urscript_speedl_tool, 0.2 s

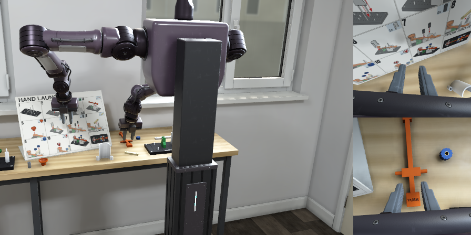R -220 668 1745, -16 91 37, 92 0 38, 31. L -486 537 1588, -4 93 37, 99 0 11, 23. Base. Camera 709, 1 30 95, 100 -5 0

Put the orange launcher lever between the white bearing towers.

speedl(in_tool([-0.008, -0.004, 0.081, 0.00, 0.00, 0.00]), a=5) # right
rq_move(183) # right
speedl(in_tool([0.000, 0.000, 0.000, 0.00, 0.00, 0.00]), a=5) # left
rq_move(201) # left
set_base([0.000, 0.000, 0.00])
